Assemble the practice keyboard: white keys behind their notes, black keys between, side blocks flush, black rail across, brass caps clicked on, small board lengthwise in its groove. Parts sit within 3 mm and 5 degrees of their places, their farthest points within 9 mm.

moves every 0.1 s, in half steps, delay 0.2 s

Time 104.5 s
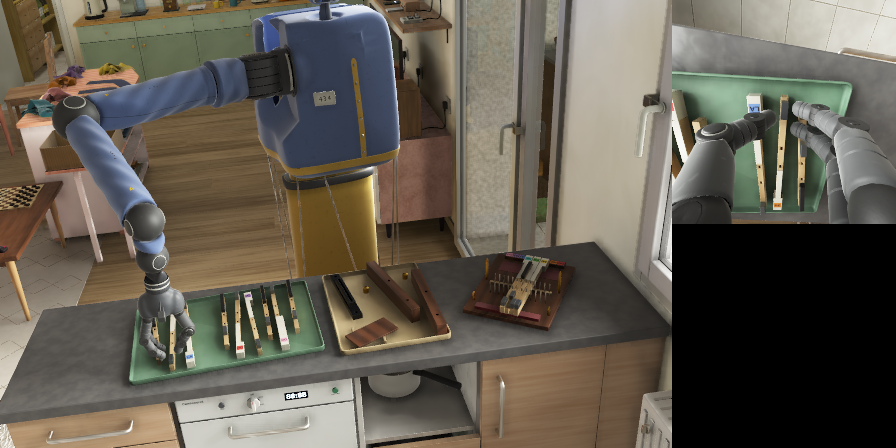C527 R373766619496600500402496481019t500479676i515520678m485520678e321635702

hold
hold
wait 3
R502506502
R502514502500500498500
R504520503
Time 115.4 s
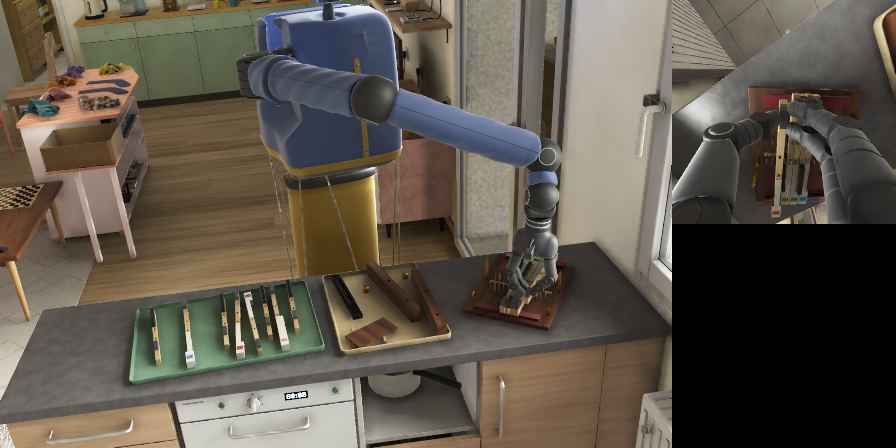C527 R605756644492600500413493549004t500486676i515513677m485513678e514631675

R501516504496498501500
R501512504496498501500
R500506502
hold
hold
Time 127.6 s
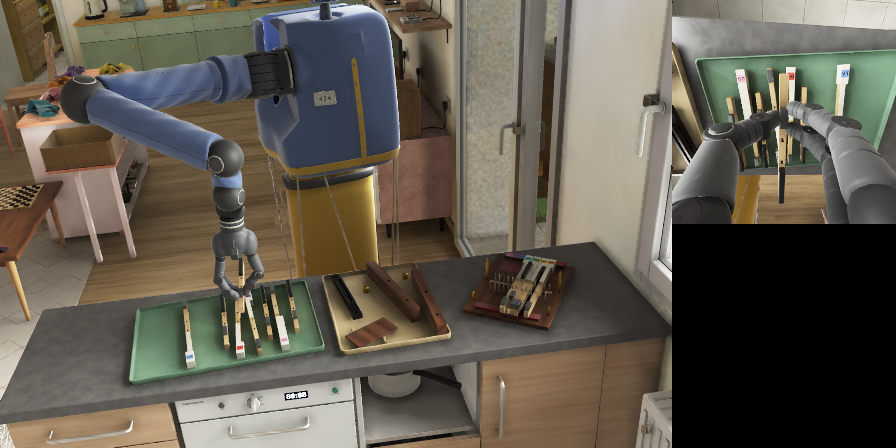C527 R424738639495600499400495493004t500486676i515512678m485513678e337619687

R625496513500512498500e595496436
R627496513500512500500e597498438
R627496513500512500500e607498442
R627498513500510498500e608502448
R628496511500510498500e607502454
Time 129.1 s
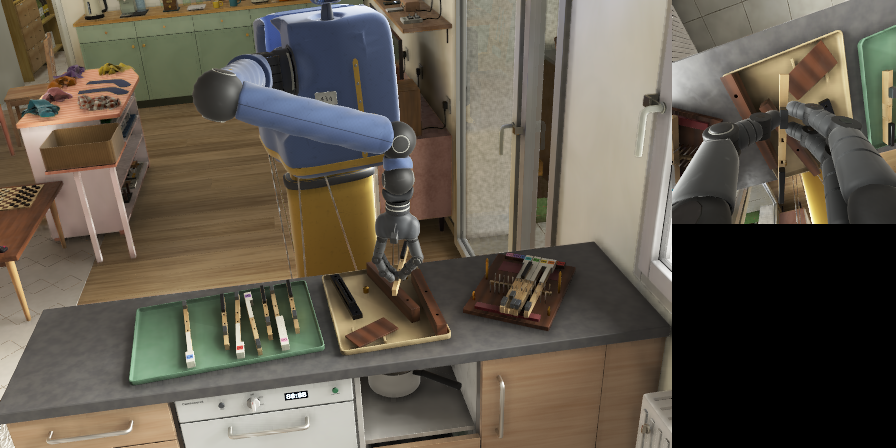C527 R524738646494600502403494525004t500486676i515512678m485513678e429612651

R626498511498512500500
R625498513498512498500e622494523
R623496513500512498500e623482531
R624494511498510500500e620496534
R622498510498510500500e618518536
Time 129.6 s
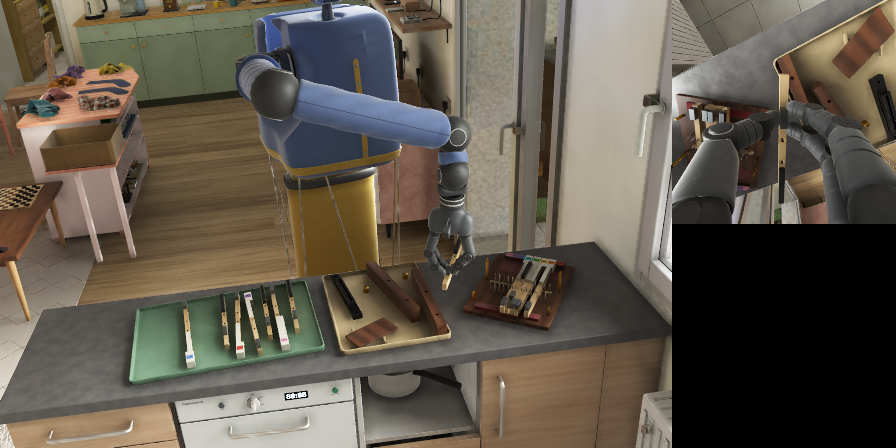C527 R558738649494600503407494536004t500486676i515512678m485513678e461614653

R626498511498512498500
R626498511498512498500
R617508512498510500500
R600528509498508500500
R568546507498506498500
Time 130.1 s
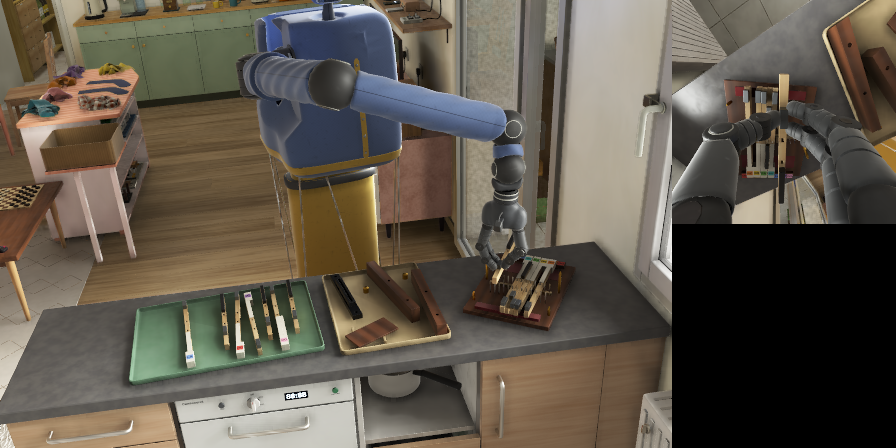C527 R591738651495600503411494546004t500486676i515512678m485513678e493616664

R532558504498504498500
R506556501
R496540499
R496524499
R496514501
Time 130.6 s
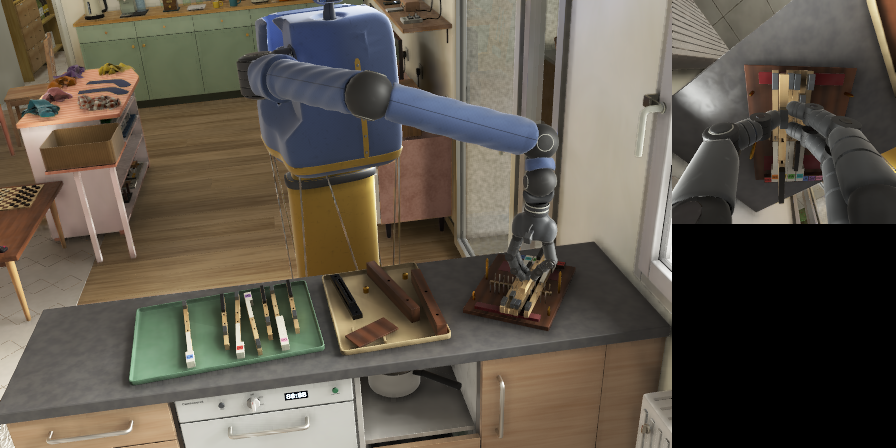C527 R608750653494600503414493550004t500486676i515512678m485513678e511628673

R497506504
R498502502
hold
hold
hold
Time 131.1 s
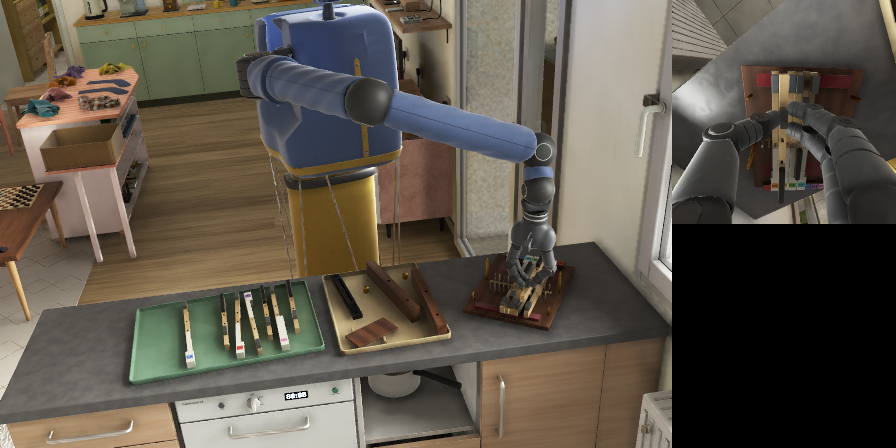C527 R607755653495600503414494550004t500486676i515512678m485513678e510631672

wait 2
R497496504
R496498503
R496498503
hold
Rt500526486i500478490m500477489
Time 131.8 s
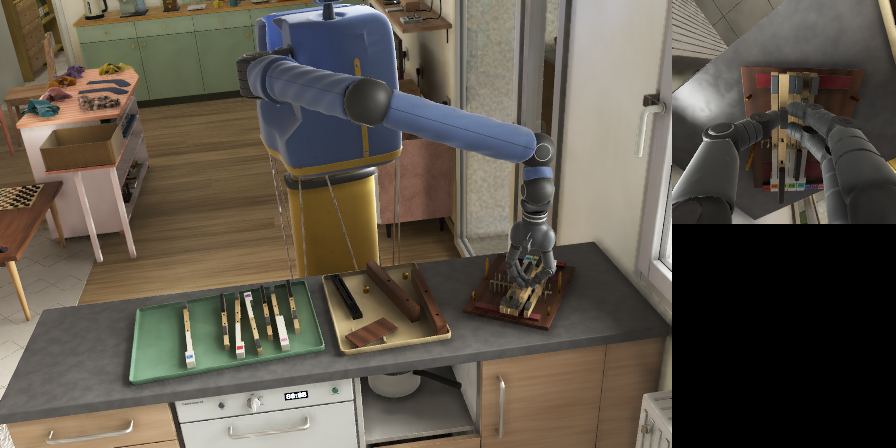C527 R607755653495600503414494550004t500486676i515512678m485513678e510631672

hold
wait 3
R500502502497500504500
R502508502495502505500
R503510504495502505500
R503510506495500505500
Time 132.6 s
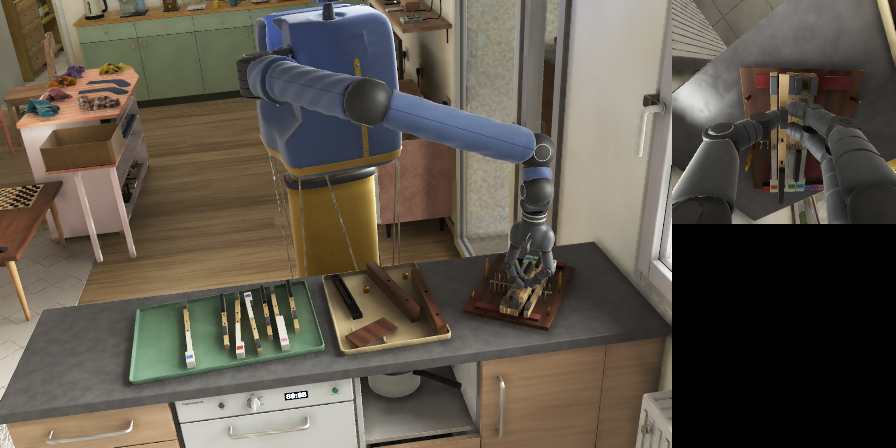C527 R607755653494600502414494550004t500486676i515512678m485513678e511631672

R501512504
R500512502498500502500
R498506502
hold
hold
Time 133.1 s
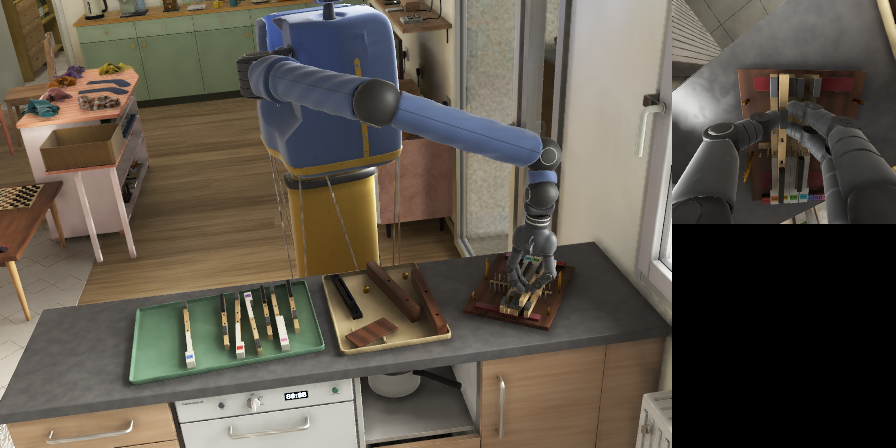C527 R607759653490600499414492551004t500486676i515512678m485513678e515633675

hold
R499508504
R500518502500500502500
R500518502499500504500
R500512502498498502500
R500506502
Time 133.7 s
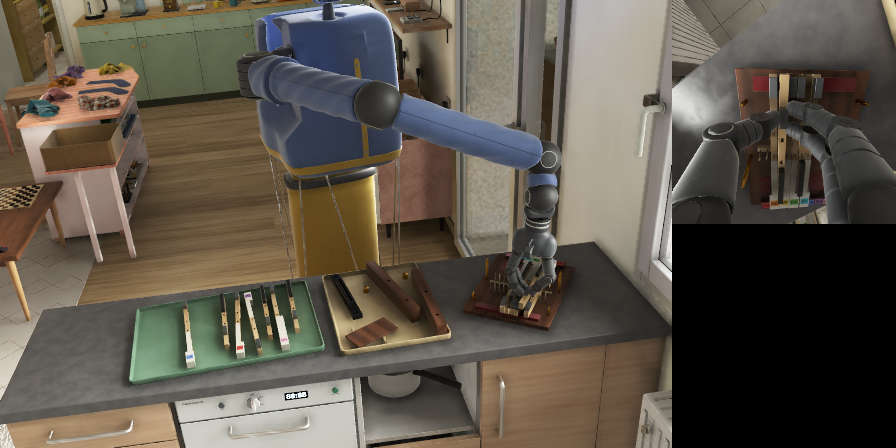C527 R607761653490599499414492551004t500486676i515512678m485513678e516635676

R497502504498500500500
hold
hold
Rt500520491i500483493m500482492
Rt500507497i500494498m500494498
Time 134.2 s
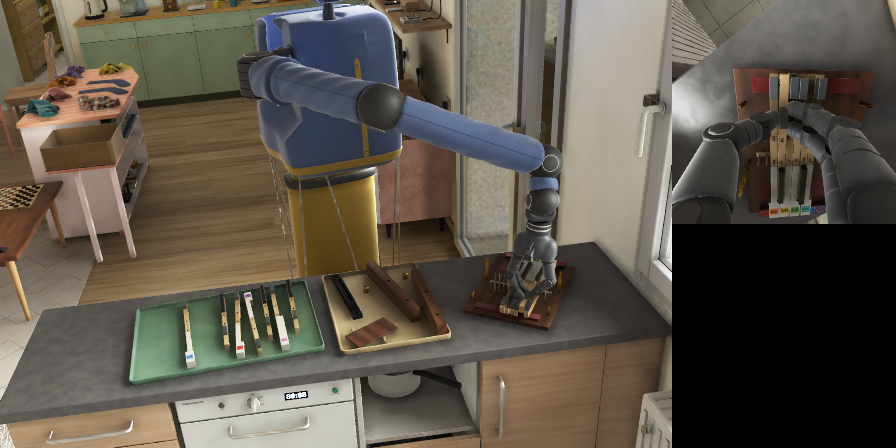C527 R607764653489599497414492551004t500486676i515512678m485513678e518636677

Rt500499500i500501500m500501500
Rt500498500i500502500m500502500
Rt500497500i500503500m500503500
hold
hold
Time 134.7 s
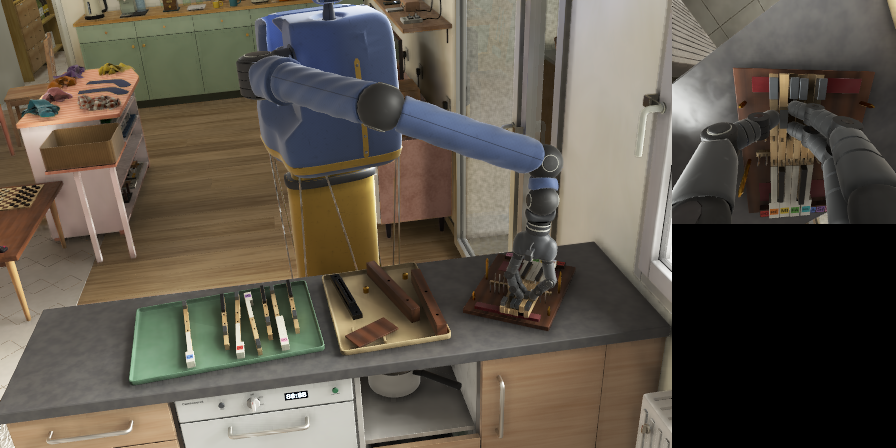C527 R607764653489599497414492551009t500483676i515515678m485515678e518636677

Ri500503500m500502500
hold
Rt500499500
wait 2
R498484502
R498468502
R496448501
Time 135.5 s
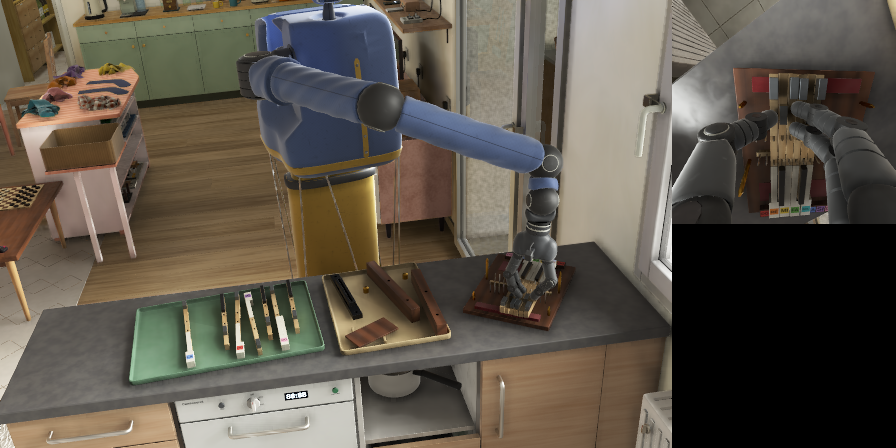C527 R607764653489599497414491551015t500480676i515518678m485518678e518636677

R486436500500504500500t500498500i500502500m500502500
R454440496502512500500
R418454491502520500500e424458453
R389472485502526498500e404448447
R375486485502530498500e387464442
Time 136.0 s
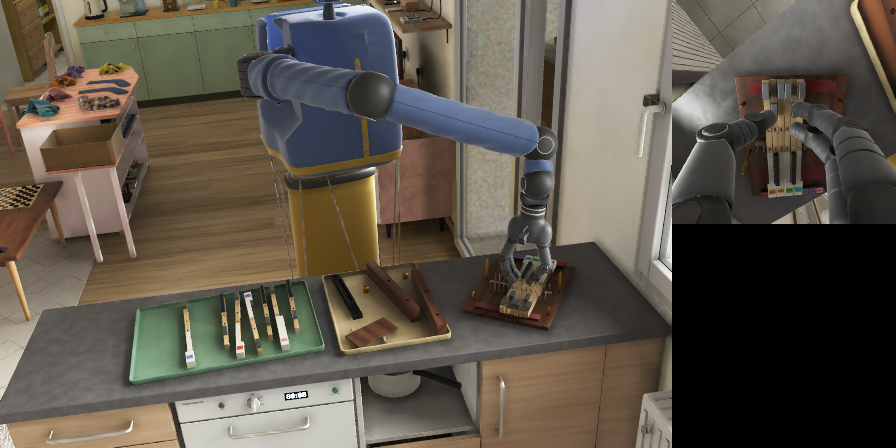C527 R603751653489599498416492554018t500479676i515519678m485519678e512627673

R371494487502530500500e378486443
R369496484502530500500e376498447
R371498485502532500500e373504453
R373498485502532500500e376504461
R373498485502532500500
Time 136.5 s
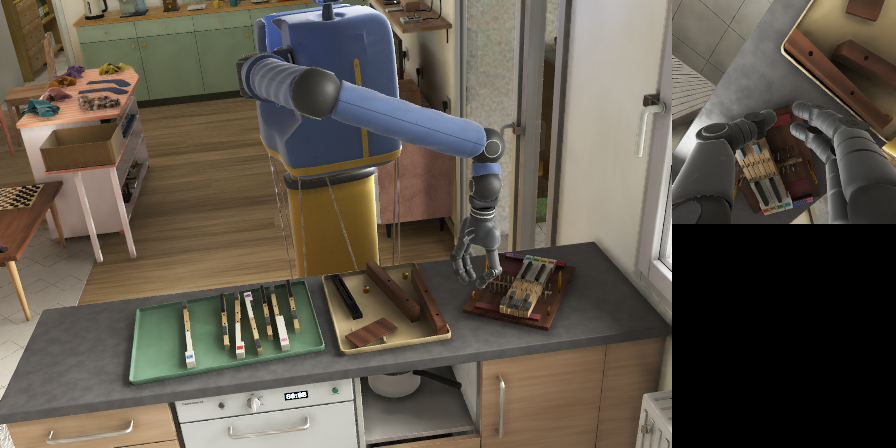C527 R568748648490600501435493576019t500479676i515520678m485520678e480618658

R375496485502530500500
R375496487502530500500
R375496485500532500500e370502489
R377496485500532500500e376502495
R377494485502530500500e377504502
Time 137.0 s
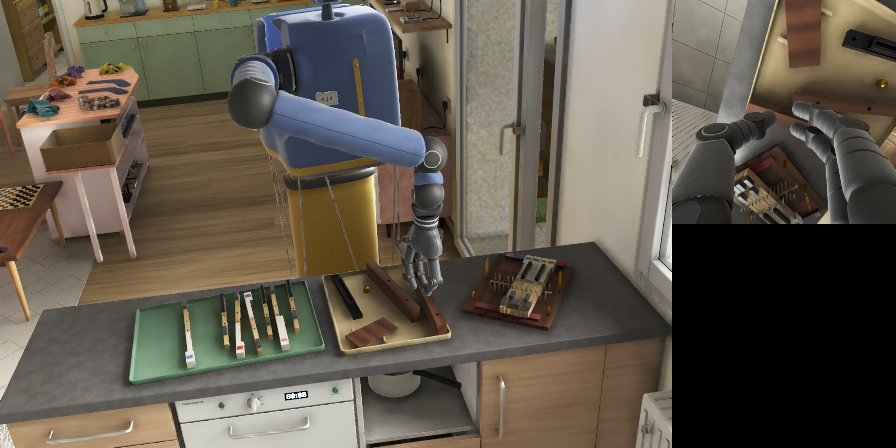C527 R534747643493600504459493591019t500479676i515520678m485520678e444619650

R377494485502530500500e374506507
R377496485500530500500e377506514
R375496485500532500500e372504521
R377494485500530500500
R375494485500530500500
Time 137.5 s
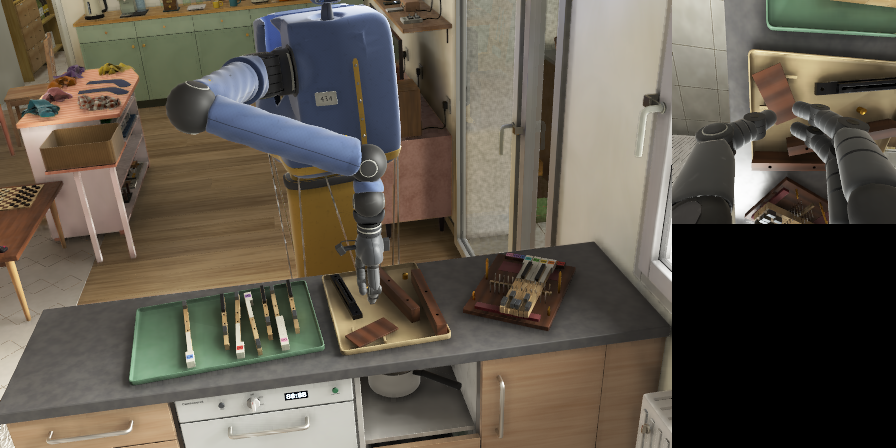C527 R500747638495600506487494599019t500479676i515520678m485520678e409619651

R375494485500530500500
R373496485500532500500e387506543
R377496487500530500500
R377494485500530500500
R375496485500532502500
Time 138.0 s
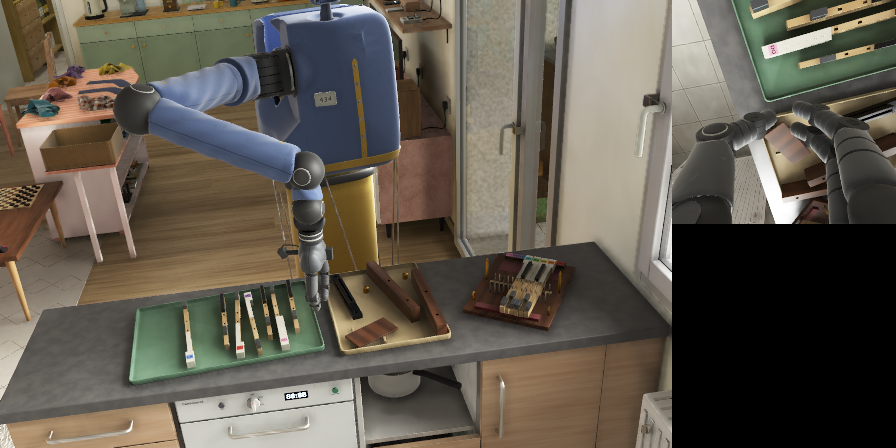C527 R466746634498600506515494599019t500479676i515520678m485520678e376620661

R375494485498532502500e403510560
R375494485498530500500e407508564
R375494485498530500500e410510567
R375496485498530502500e421512564
R377496485498530502500
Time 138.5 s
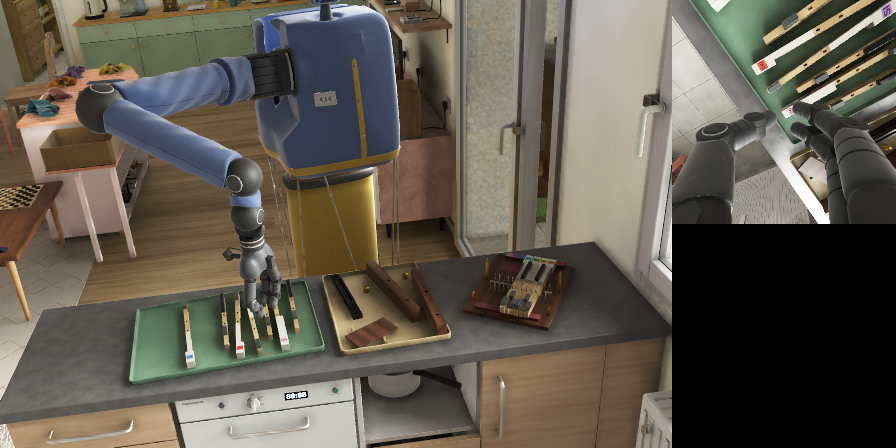C527 R432745629501600506543494590019t500479676i515520678m485520678e347622677

R377494485500532502500
R375494485500532500500
R377494485498530500500e441514565
R375496485498530502500e450514558
R379494486498530502500e459516551
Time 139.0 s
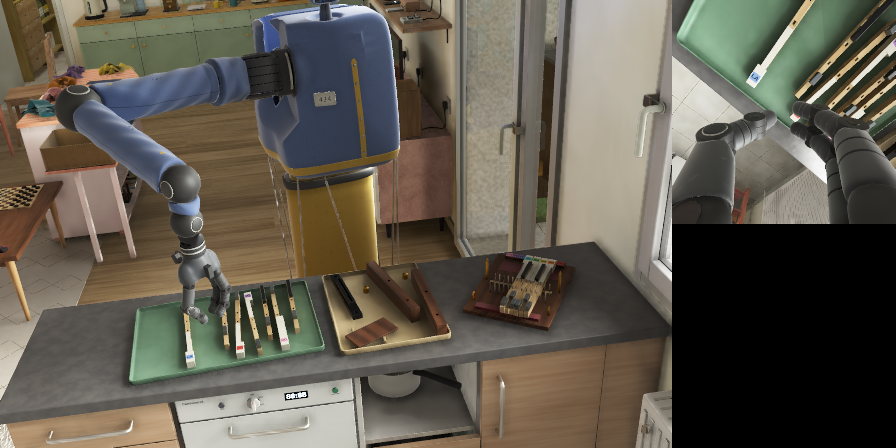C527 R398745625503600505567494574019t500479676i515520678m485520678e327627695

R381496486498530502500e466514546
R393494488498526502500
R409494490498522502500
R426494492498518502500
R448496495499514504500
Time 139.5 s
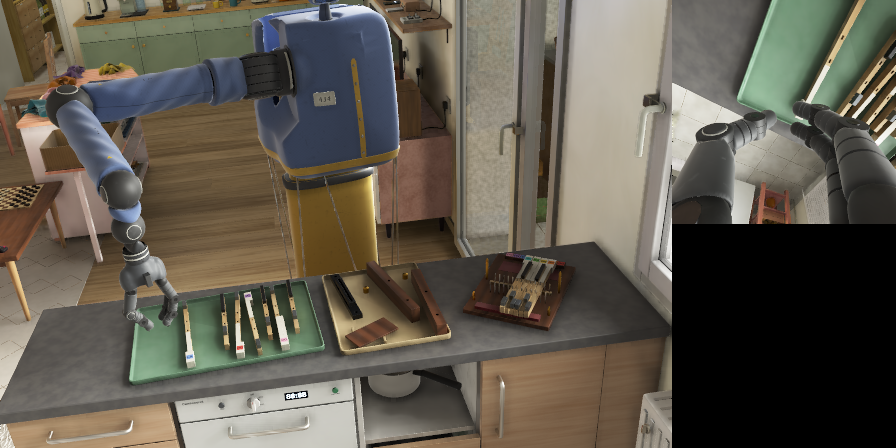C527 R366744620504600503584495554019t500478676i515520678m485520678e315630711

R464494497499510504500
R484494498
hold
hold
hold
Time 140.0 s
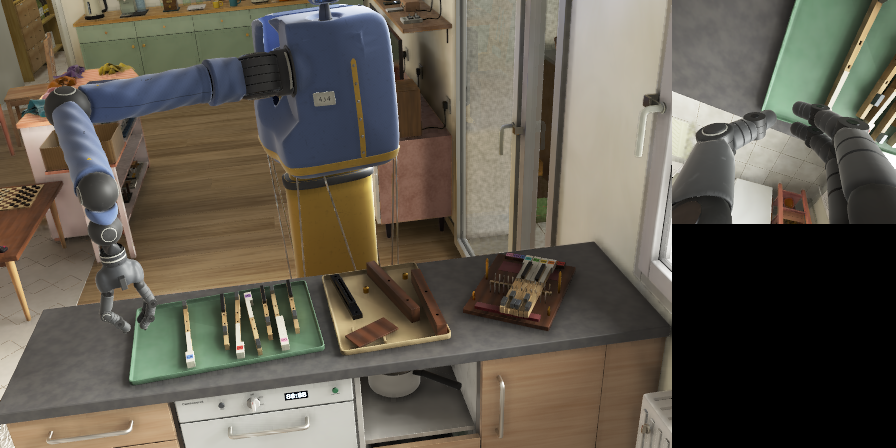C527 R355744619503600502589496546019t500478676i515520678m485520678e312632715

hold
hold
R506496503
hold
hold
hold
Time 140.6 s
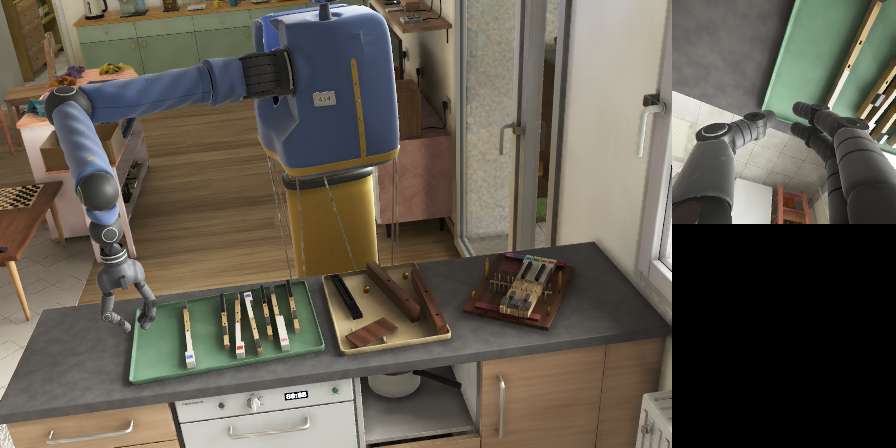C527 R356744619503600502589497546019t500478676i515520678m485520678e312632715

B500503499
B497511495
B494522488
R507490507 B490534481
B488545475
B486554470
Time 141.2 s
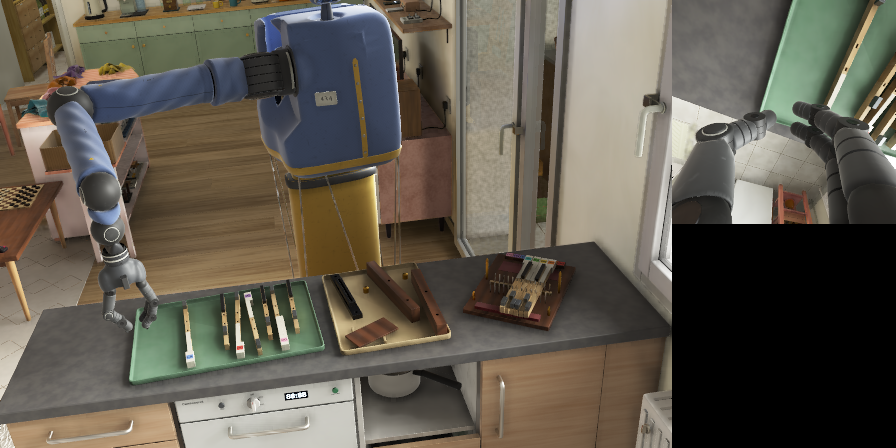C527 R356745623503600502589496545019t500478676i515520678m485520678e315632720

B485560467
B484562466
B484562466
B484559468
B485553471
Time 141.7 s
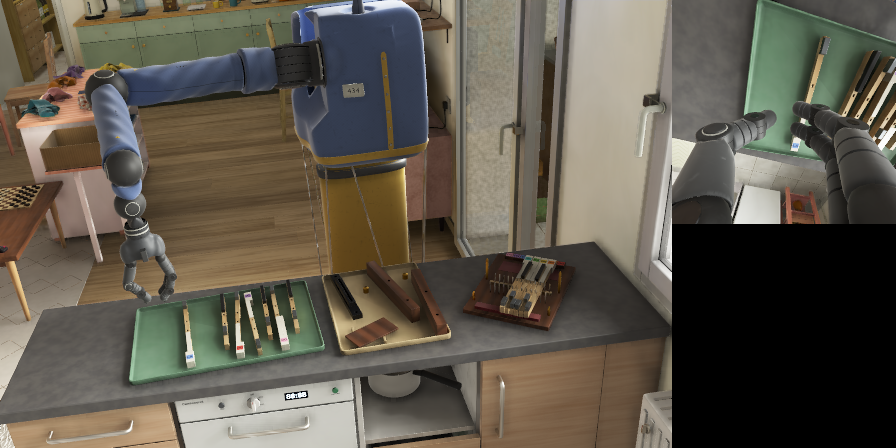C527 R362743653503600501594497535019t500478676i515520678m485520678e331632753

B488544475
B491533481
B494522488
hold
hold
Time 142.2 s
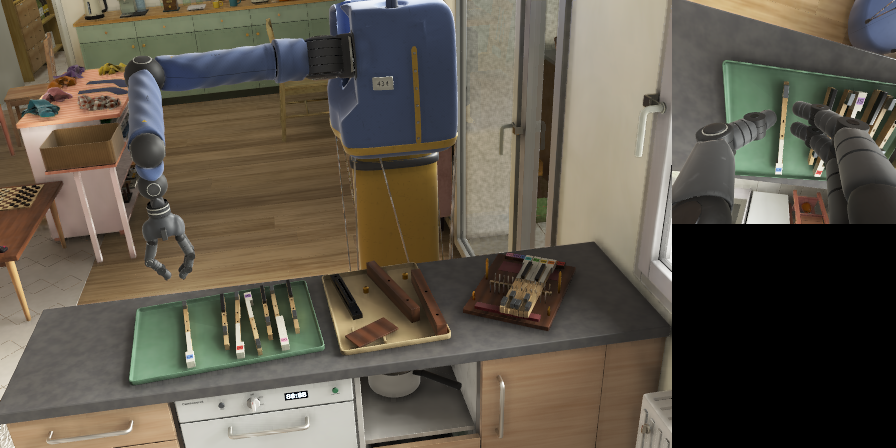C527 R370743679503600501597497525019t500478676i515520678m485520678e348632781

hold
hold
hold
hold
hold
